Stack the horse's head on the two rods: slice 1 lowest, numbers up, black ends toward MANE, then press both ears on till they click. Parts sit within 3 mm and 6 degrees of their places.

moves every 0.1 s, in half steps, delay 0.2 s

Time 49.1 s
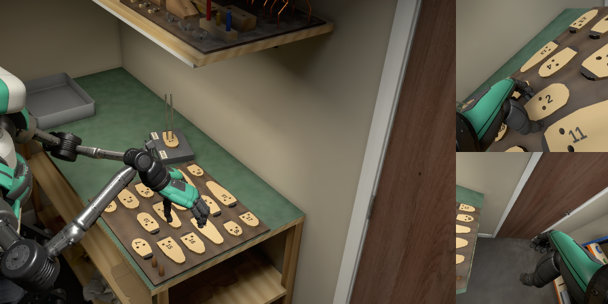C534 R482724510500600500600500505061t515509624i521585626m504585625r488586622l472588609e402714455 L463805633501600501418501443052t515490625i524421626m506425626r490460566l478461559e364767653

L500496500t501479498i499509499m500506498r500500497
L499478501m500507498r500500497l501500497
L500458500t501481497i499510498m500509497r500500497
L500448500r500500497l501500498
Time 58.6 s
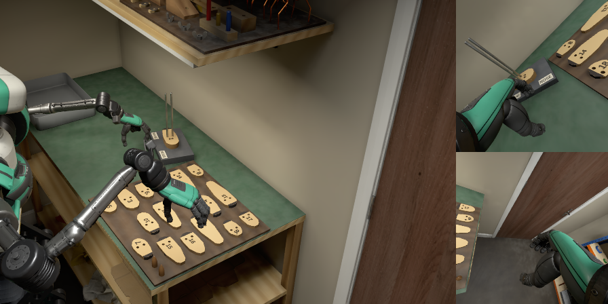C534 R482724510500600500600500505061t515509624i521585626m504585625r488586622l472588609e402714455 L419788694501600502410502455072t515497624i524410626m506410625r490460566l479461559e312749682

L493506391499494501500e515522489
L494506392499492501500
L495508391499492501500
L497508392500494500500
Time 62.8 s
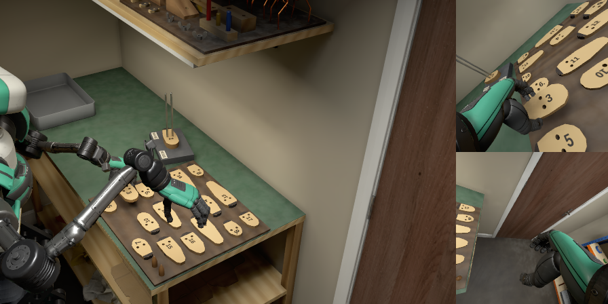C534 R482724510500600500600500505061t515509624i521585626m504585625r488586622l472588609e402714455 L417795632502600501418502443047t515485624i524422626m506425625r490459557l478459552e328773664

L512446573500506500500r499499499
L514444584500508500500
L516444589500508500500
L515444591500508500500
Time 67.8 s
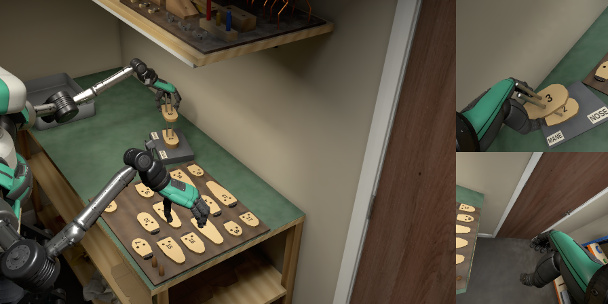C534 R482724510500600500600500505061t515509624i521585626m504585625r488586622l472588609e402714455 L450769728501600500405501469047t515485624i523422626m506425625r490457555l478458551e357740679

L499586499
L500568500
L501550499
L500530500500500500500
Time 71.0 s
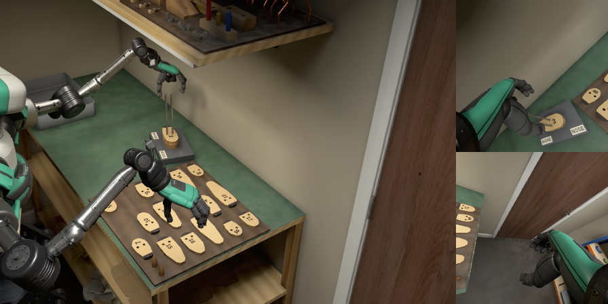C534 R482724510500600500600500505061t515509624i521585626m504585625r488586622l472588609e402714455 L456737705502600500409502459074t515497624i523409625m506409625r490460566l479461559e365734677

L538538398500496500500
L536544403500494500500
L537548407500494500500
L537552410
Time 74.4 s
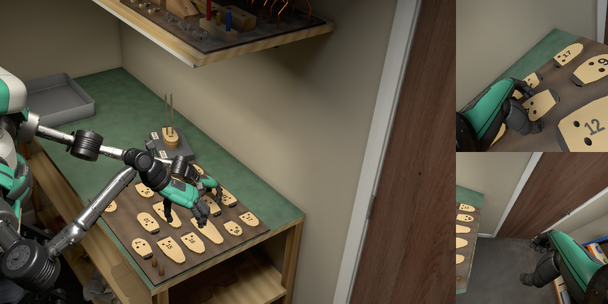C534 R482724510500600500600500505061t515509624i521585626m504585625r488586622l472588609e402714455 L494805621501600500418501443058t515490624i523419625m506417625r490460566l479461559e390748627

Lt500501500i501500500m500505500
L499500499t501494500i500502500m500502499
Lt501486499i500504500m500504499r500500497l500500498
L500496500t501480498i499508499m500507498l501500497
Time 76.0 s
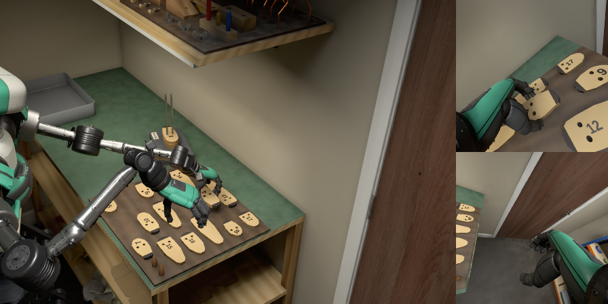C534 R482724510500600500600500505061t515509624i521585626m504585625r488586622l472588609e402714455 L494795622501600501417501444050t515487624i524423625m506422625r490459557l478459552e390746631

L425496554500552500500
L413498562500560500500t500481498r499499499
L409498564500562500500e405512613
L409498564500562500500e406496602
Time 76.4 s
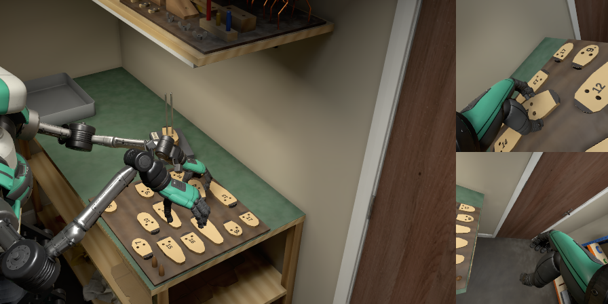C534 R482724510500600500600500505061t515509624i521585626m504585625r488586622l472588609e402714455 L481794630501600501404502471050t515487624i524423625m506422625r490458556l478458551e379754649

L409500564500562500500e409486588
L412502564499562501500
L413502568500562503500
L413502571500562503500
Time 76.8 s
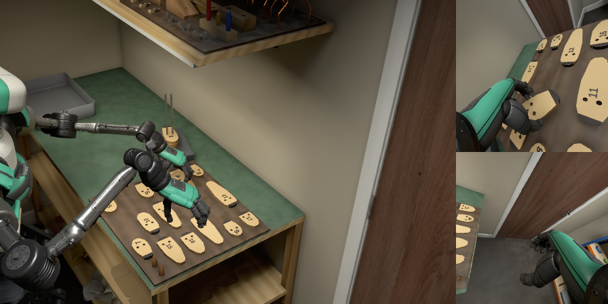C534 R482724510500600500600500505061t515509624i521585626m504585625r488586622l472588609e402714455 L462794643502600500401502516050t514487625i524423625m506422625r490458556l478458551e359755670

L416504571499560501500
L420506575499560501500
L424506580499558501500
L429510583499558501500
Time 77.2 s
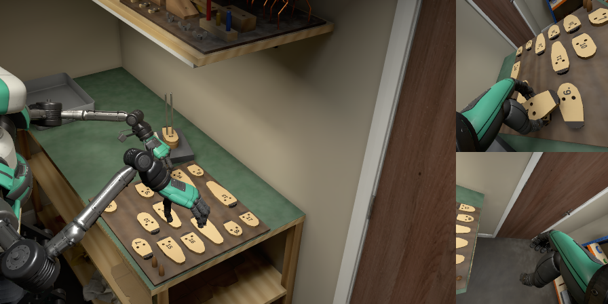C534 R482724510500600500600500505061t515509624i521585626m504585625r488586622l472588609e402714455 L444795657502600500417501556050t514487625i524423625m506422625r490458556l478458551e343749680

L433514587499558501500
L440518592499558501500
L447522594501558501500
L455532590501556501500
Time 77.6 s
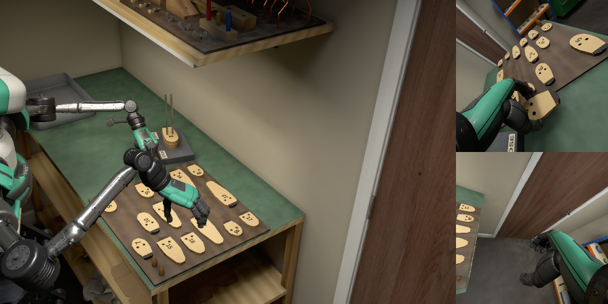C534 R482724510500600500600500505061t515509624i521585626m504585625r488586622l472588609e402714455 L429797674501600499447502585050t514487625i524423625m506422625r490458556l478458551e337746684

L461538582500550503500
L473540554500540503500
L486536529501528501500
L495524513501514501500t502481497r500499500
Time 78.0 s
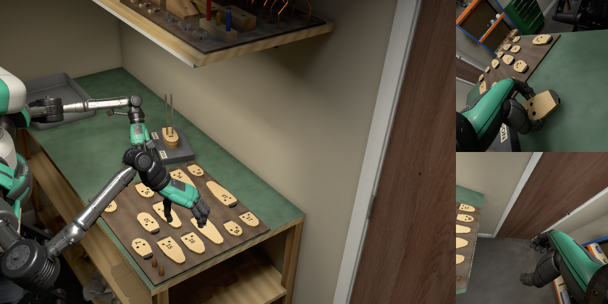C534 R482724510500600500600500505061t515509624i521585626m504585625r488586622l472588609e402714455 L420804691501600498482502598050t514487625i524423625m506422625r490458556l478458551e344746682

L498508504
hold
L500502500500500500500
hold
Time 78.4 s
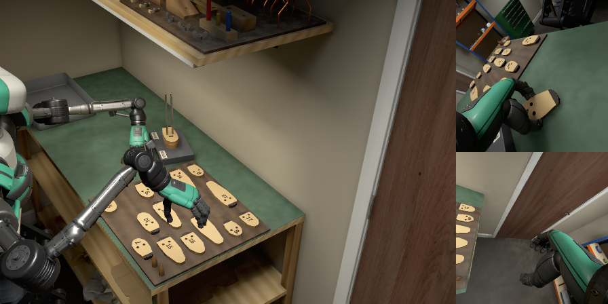C534 R482724509500600500600500505061t515509624i521585626m504585625r488586622l472588609e402714455 L419807693500600498491502600050t515487625i524423625m506422625r490457556l478458551e350746680

L500502500
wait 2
Le503514492
Le505522487
Le506522486
hold
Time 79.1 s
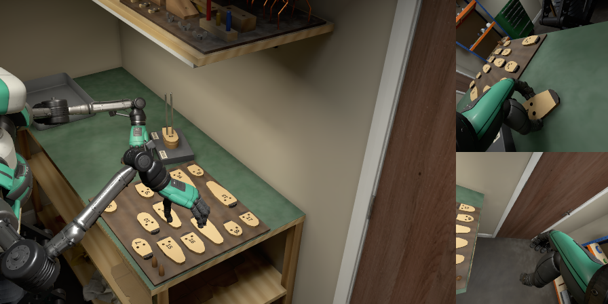C534 R482724510500600500600500505061t515509624i521585626m504585625r488586622l472588609e402714455 L419807694500600498491502600050t515487624i524423625m506422625r490457556l478458551e350747679

hold
hold
Lt501489499i500505499m500506499
L500504500t500498500i500501500m500501500
Lt500501500i500499500m500499500
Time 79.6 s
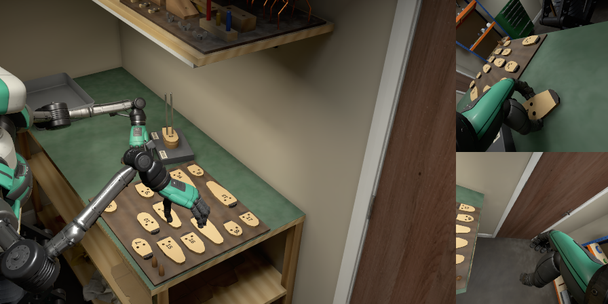C534 R482724510500600500600500505061t515509624i521585626m504585625r488586622l472588609e402714455 L419807694500600498491502600052t515488624i524422625m506421626r490457556l478458551e351750677

Lt500501500i500498500m500498500
Lt500502500i500498500m500498500
L499502501t500503500i500498500m500498500
L499490501500494500500t500508500i500492500m500493500r500501502l500501501
L499480501500484500500t500512500i500490500m500490500r500503504l501503503
L500476500500464500500t500507500r500502506l501502505e457512509
L500482500499446499500t500502500r500501504l501501503e437516511
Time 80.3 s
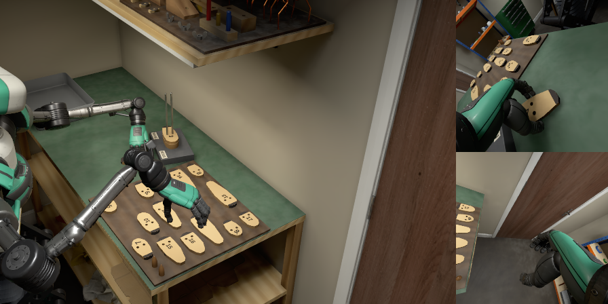C534 R482724510500600500600500505061t515509624i521585626m504585625r488586622l472588609e402714455 L419806694500600499488501599064t515494624i524415625m506415626r490458557l478459552e350750678

L497486500499436499500t500498500m500499500l500500502
L497488500499432499500r500500502l500500502
L500488500499432499500
L500488500499432499500r500500502l501500502
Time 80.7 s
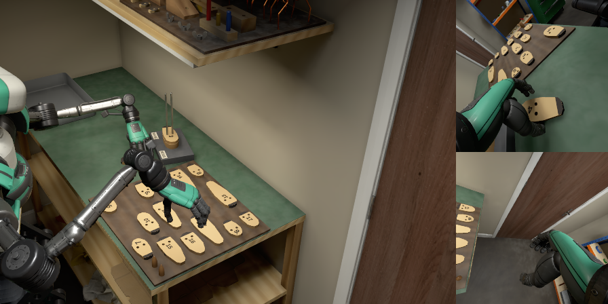C534 R482724510500600500600500505061t515509624i521585626m504585625r488586622l472588609e402714455 L419803694501600499451501587073t515498624i524410625m506409626r490460562l478461556e338752680

L497486500500434500500r500500502l501500502
L496488498500434500500r500500502
L496488498499434499500
L494490500499434499500r500500501
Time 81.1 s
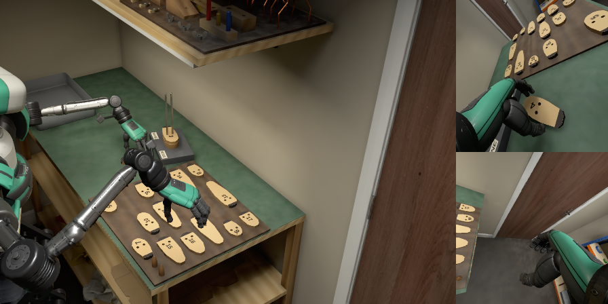C534 R482724510500600500600500505061t515509624i521585626m504585625r488586622l472588609e402714455 L418800694501600500416501554073t515497624i524410625m506409626r490460565l479461559e323751682

L494490500499436499500
L494492500499438499500
L493492498500438500500
L492492500500434500500
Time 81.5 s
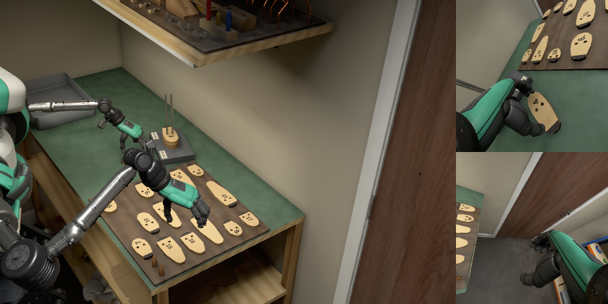C534 R482724510500600500600500505061t515509624i521585626m504585625r488586622l472588609e402714455 L417799694502600500401502511073t515497624i524410625m506409626r490460566l479461559e311746683

L492492500499432499500
L492492500499432499500
L492492500500434500500
L493492501500434500500
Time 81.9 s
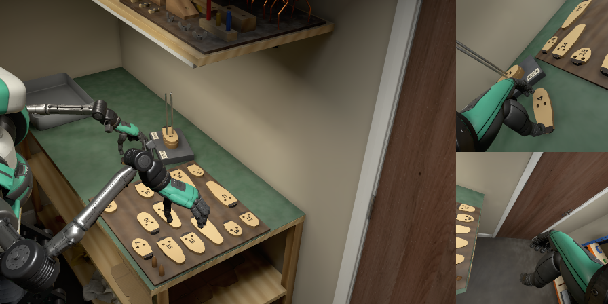C534 R482724510500600500600500505061t515509624i521585626m504585625r488586622l472588609e402714455 L415797693502600500407502464073t515497624i524410625m506409626r490460566l479461559e307746682

L493498501500434500500
L493504501500434500500
L494510500499434501500
L497512500499434501500
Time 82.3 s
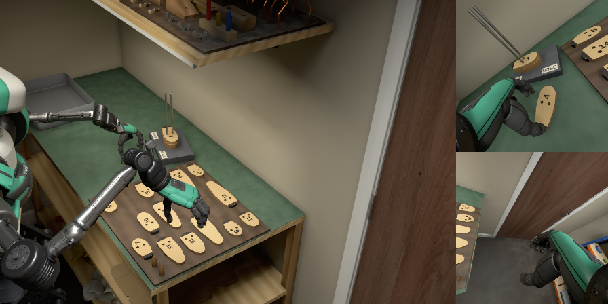C534 R482724510500600500600500505061t515509624i521585626m504585625r488586622l472588609e402714455 L414796694502600502433502426073t515497624i524410625m506409626r490460566l479461559e310754679

L500512500499434501500
L500512500500434500500
L500512497500436500500
L500510497500442503500
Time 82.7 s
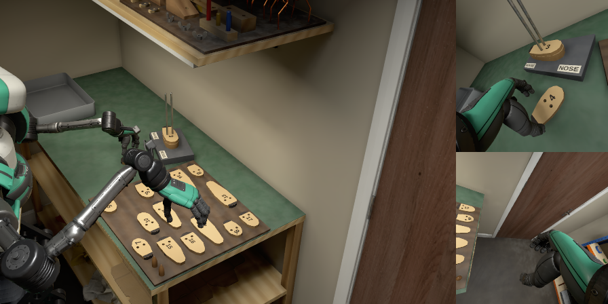C534 R482724510500600500600500505061t515509624i521585626m504585625r488586622l472588609e402714455 L413798694501600501475502403073t515497624i524410625m506409626r490460566l479461559e320763674

L500506500500462503500
hold
L499500501500498500500
hold
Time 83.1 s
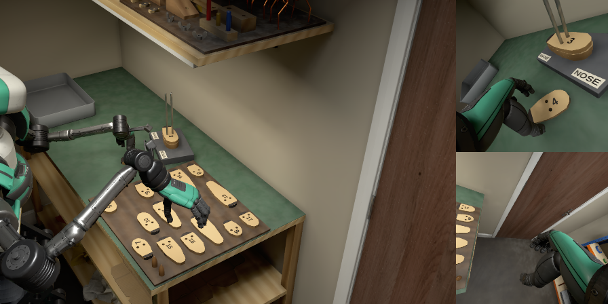C534 R482724510500600500600500505061t515509624i521585626m504585625r488586622l472588609e402714455 L413800694499600502509502400073t515497624i524410625m506409626r490460566l479461559e331769668

L500500500
hold
hold
hold
L503512497500502500500t500495500i500505500m500505500
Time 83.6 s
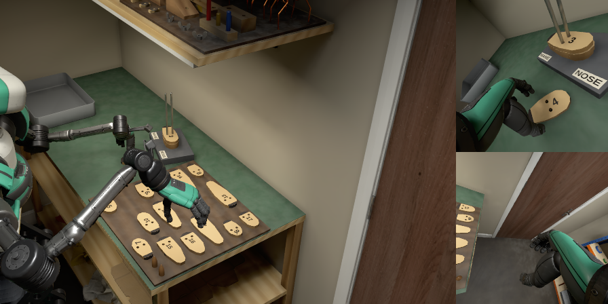C534 R482724510500600500600500505061t515509624i521585626m504585625r488586622l472588609e402714455 L413800694500600502509502400073t515497624i524410625m506409626r490460566l479461559e332769668

L504524496
L504530496500502500500i500505500m500505500
L501530499t500496500i500505500m500505500
L500524500t500496500i500505500m500505500
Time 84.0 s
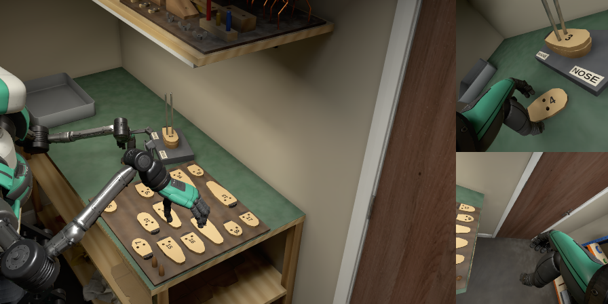C534 R482724510500600500600500505061t515509624i521585626m504585625r488586622l472588609e402714455 L414803693500600502508502400064t515493624i524414625m506413626r490460566l479461559e332770667

L500516500t500496500i500505500m500505500
Lt500496500i500505500m500505500
L500502500t500496500i500505500m500506500
Lt500496500i500505500m500506500
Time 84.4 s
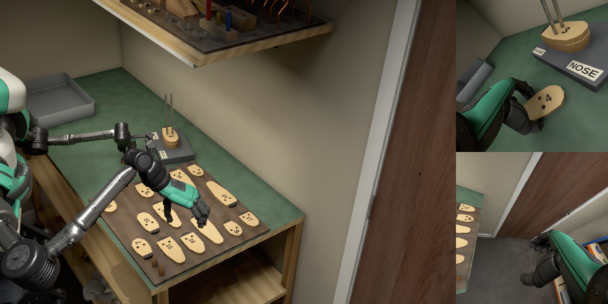C534 R482724510500600500600500505061t515509624i521585626m504585625r488586622l472588609e402714455 L414808693500600502508502400054t515489624i524420625m506419626r490460566l479461559e331771666

Lt500501500i500499500m500506500
Li500499500m500506500
Lt500498500i500501500m500501500
Lt501490499i499505499m500503498r500500499l500500499
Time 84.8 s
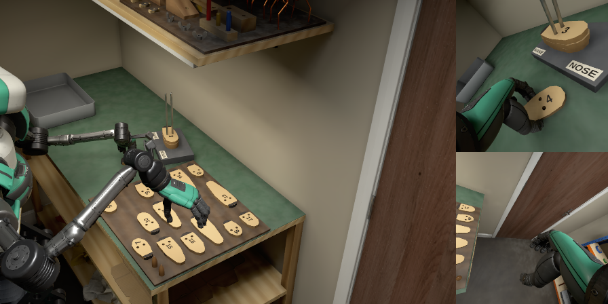C534 R482724510500600500600500505061t515509624i521585626m504585625r488586622l472588609e402714455 L414808693500600502508502400050t515489624i524422626m506426626r490460566l479461559e331771666

L500498500t501483498i499508499m500505498r500500497l500500497
L500480500t501480498i499509499m500508498l501500497e501492510
L500458500t501482498m500508498r500500497
L500448500t501482497i499511498m500510497r500500497l501499497
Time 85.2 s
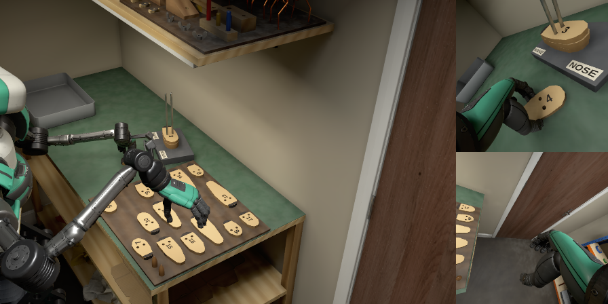C534 R482724510500600500600500505061t515509624i521585626m504585625r488586622l472588609e402714455 L414807693499600502508502400047t515487624i524424625m506427625r490460564l479461557e331771666

L500452500
L500470500r500500497l500500498
L500488500i499510499m500509498r500499497l500500498
hold
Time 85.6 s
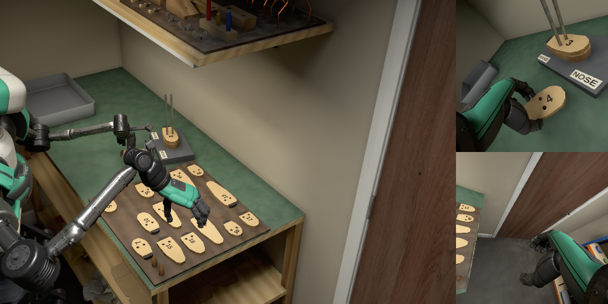C534 R482724510500600500600500505061t515509624i521585626m504585625r488586622l472588609e402714455 L414798693500600502508502400046t515487624i524424625m506427625r490460561l479460554e332768668

hold
L503478506500512500500t501481497r500499498l500499499
L508454515500526500500
L517430531500540500500
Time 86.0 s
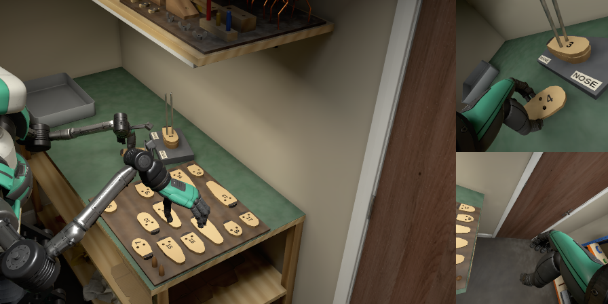C534 R482724510500600500600500505061t515509624i521585626m504585625r488586622l472588609e402714455 L414797693499600502507502400046t515487624i524424626m506427626r490459558l479460553e333768669

L524416541500552500500r499499499l500499499
L527406548500558500500e487446545
L527404551499560499500
L529404552500560497500
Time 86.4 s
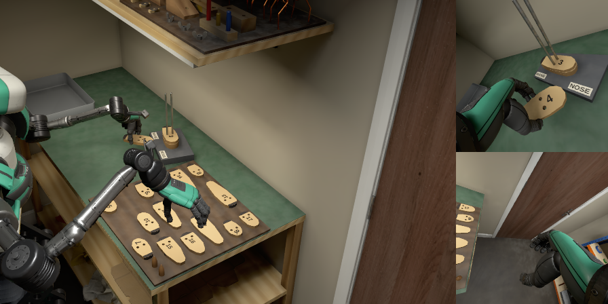C534 R482724510500600500600500505061t515509624i521585626m504585625r488586622l472588609e402714455 L418782700500600502476502403046t515487624i524424626m506427626r490458556l478459551e331762674

L529404552501560499500
L530404551500560500500
L529404552500560500500
L529408552500558497500
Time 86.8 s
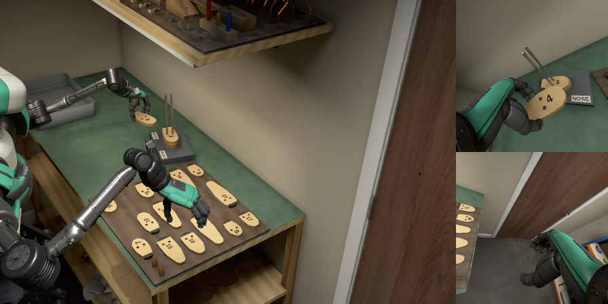C534 R482724510500600500600500505061t515509624i521585626m504585625r488586622l472588609e402714455 L424762711501600502437502422046t515487624i524424626m506427626r489458556l478458551e330751682

L527414548500554497500
L522430539500544500500
L517450531500534500500
L513474520501522499500
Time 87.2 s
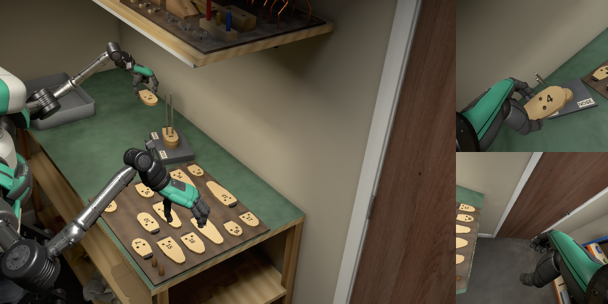C534 R482724510500600500600500505061t515509624i521585626m504585625r488586622l472588609e402714455 L430744721502600500412502453046t515487624i524424626m506427626r489458556l478458551e339741685

L509490513501514499500
hold
hold
L499500501
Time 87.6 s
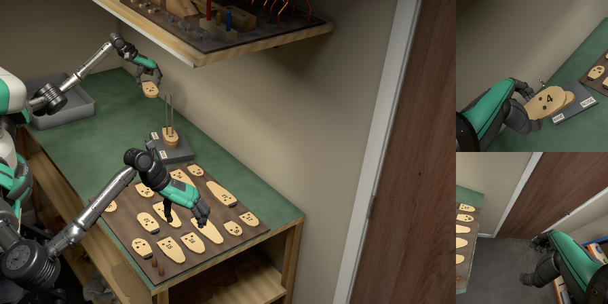C534 R482724510500600500600500505061t515509624i521585626m504585625r488586622l472588609e402714455 L432739725502600500406502467046t515487624i524424626m506427626r489458556l478458551e346736685

hold
hold
hold
L518500499500502500500
L538502503
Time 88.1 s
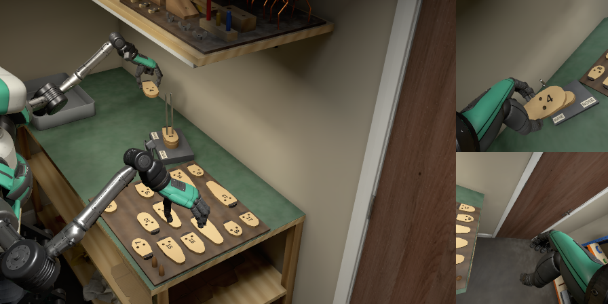C534 R482724510500600500600500505061t515509624i521585626m504585625r488586622l472588609e402714455 L432739726502600500406502467046t515487624i524424626m506427626r489458556l478458551e346735685

L555504504500502500500
L562504506500502500500
L561502504500502500500
L552502504
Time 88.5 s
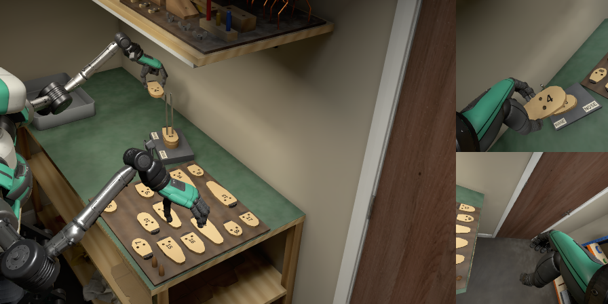C534 R482724510500600500600500505061t515509624i521585626m504585625r488586622l472588609e402714455 L439740726502600500405502468046t515487624i524424626m506427626r489458556l478458551e352733683

L532506503501502499500
L515512502
L504516502
L500518500
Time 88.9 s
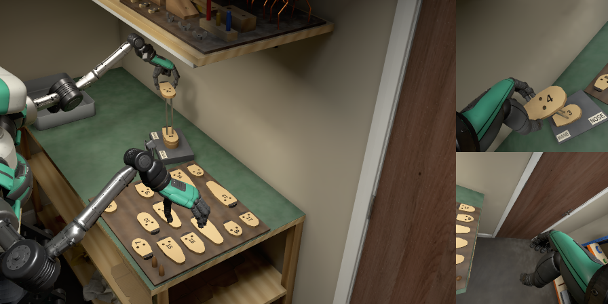C534 R482724510500600500600500505061t515509624i521585626m504585625r488586622l472588609e402714455 L449741727502600500405501470046t515487624i524424626m506427626r489458556l478458551e362728679

L500510500
L500502500
hold
hold
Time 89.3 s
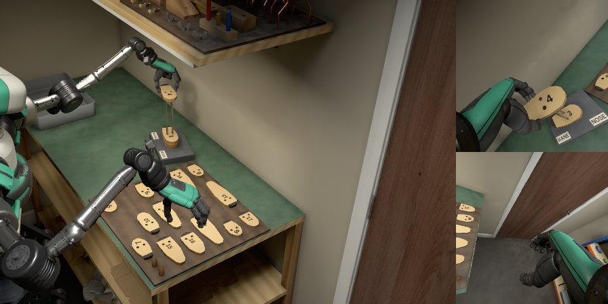C534 R482724510500600500600500505061t515509624i521585626m504585625r488586622l472588609e402714455 L450744728502600500405502470046t515487624i524424626m506427626r489458556l478458551e362729679

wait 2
L500502500
L500520500
L500542500
L500568500
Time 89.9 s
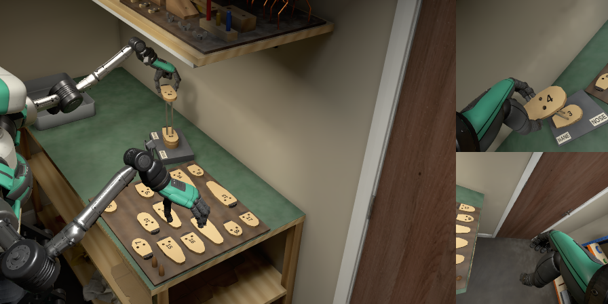C534 R482724510500600500600500505061t515509624i521585626m504585625r488586622l472588609e402714455 L450744728502600500405502470046t515487624i524424626m506427626r489458556l478458551e362729679

L500586500
L499596501
L500598500
L500598500
